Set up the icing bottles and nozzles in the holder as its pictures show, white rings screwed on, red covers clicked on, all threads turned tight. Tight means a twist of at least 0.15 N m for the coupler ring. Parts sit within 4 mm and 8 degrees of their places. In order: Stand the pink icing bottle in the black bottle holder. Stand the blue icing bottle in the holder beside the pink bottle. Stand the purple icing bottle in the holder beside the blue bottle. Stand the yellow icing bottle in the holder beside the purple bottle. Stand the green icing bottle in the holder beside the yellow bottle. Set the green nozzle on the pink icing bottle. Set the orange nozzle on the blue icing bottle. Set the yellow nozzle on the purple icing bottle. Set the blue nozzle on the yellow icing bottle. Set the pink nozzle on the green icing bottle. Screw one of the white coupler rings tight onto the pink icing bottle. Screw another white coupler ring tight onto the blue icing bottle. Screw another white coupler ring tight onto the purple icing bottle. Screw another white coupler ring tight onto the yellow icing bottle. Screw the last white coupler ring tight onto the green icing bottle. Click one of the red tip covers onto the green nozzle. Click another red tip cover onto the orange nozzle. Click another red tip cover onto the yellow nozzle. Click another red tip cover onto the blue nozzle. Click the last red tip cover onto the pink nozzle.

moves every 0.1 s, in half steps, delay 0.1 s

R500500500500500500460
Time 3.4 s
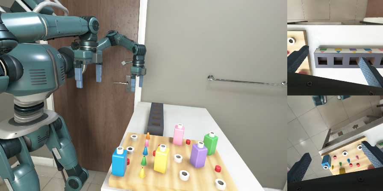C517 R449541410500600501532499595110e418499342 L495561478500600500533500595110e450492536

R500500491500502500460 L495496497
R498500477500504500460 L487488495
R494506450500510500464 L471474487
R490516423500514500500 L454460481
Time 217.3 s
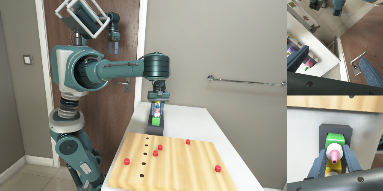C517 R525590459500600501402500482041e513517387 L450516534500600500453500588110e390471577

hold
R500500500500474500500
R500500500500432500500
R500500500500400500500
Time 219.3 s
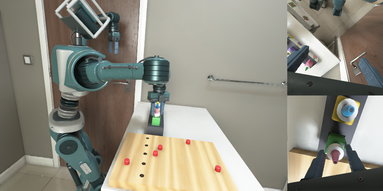C517 R525590459499600501584500554044e513520386 L450516534500600500453500588110e390471577

R500500500500386500500
R500500500500386500500
R500500500500386500500e500498500
R500500500500410500500
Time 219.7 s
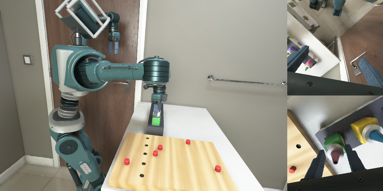C517 R525590459499600501517499598044e513520386 L450516534500600500453500588110e390471577

R500500500500454500500
hold
hold
R500500500500500500482
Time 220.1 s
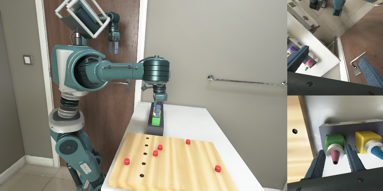C517 R525590459499600501497499600044e513520386 L450516534500600500453500588110e390471577

hold
hold
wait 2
R500500500500500500492
R500500500500526500500
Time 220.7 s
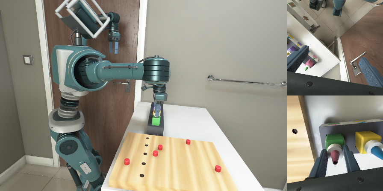C517 R525590459499600501497499600033e513520386 L450516534500600500453500588110e390471577

R500500500500570500500
R500500500500602500500e500498500
R500500500500612500500
R500500500500614500500
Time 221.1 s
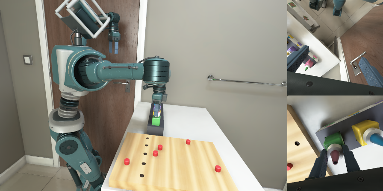C517 R525590459499600501539499592033e513520386 L450516534500600500453500588110e390471577

R501500498500614500500e499492502
R501500498500614500500
R500500500500616500500
R500500500500616500500
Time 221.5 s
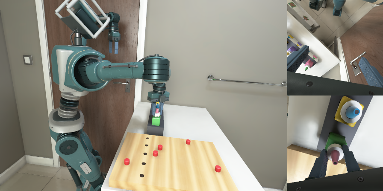C517 R525590459500600501594500534033e513519386 L450516534500600500453500588110e390471577

R500500500500614500500e501496503
R498500499500614500500
R498500499500614500500
R500500500499614502500e501496503
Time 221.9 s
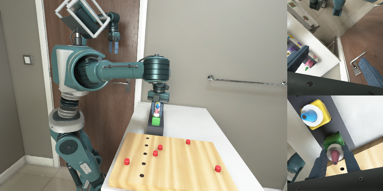C517 R525591459500600501588501453033e513519386 L450516534500600500453500588110e390471577

R500500500499614502500
R500500500500614500500
R498500499500614500500e500498500
R498500499500614500500
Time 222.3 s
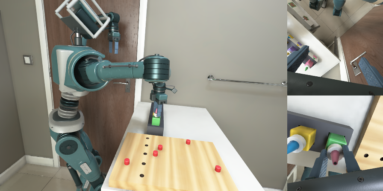C517 R525591459500600501515501401033e513519386 L450516534500600500453500588110e390471577

R498500499500616500500
R500500500499616502500e501494503
R500500500499614502500
R500500500500614500500
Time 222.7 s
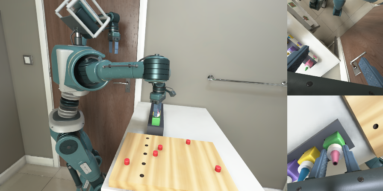C517 R525591459499600501437500422033e513518387 L450516534500600500453500588110e390471577

R498500499500614500500e498494499
R500500500500590500500
R500500500500546500500
hold
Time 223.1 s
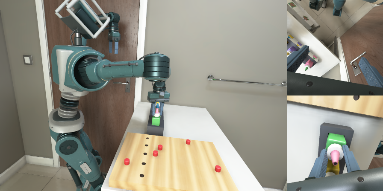C517 R525591459500600501402500481033e513517387 L450516534500600500453500588110e390471577

hold
R500500500500500500511
hold
hold
